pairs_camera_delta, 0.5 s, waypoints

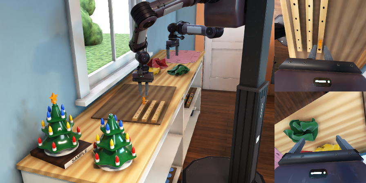R 271 -274 2010, 4 94 35, -64 30 -71, 110. L 36 9 1491, 4 94 35, -96 -6 27, 24. Base. Camera 626, -4 -94 -35

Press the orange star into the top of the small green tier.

R: position x=+0 y=+0 z=+0 | L: position x=+1 y=+5 z=+3 rotation rx=+0.1 ry=+0.5 rz=+0.2 | base forward=+0 left=+0 turn_left=+0.0
